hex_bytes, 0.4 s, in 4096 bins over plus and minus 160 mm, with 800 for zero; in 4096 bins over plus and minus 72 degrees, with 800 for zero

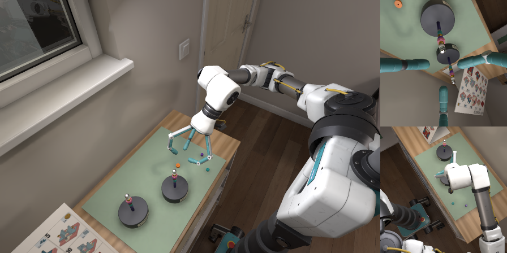R -8 653 427, -44 86 -27, -13 -36 -92, 50, tips 0 -31 170, 27 16 170, -27 15 170. Camera 1763, 3 75 66, 100 -4 0

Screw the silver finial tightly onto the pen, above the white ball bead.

7FD7F87FB7FD7FE7FAB70800800800800800800800800800
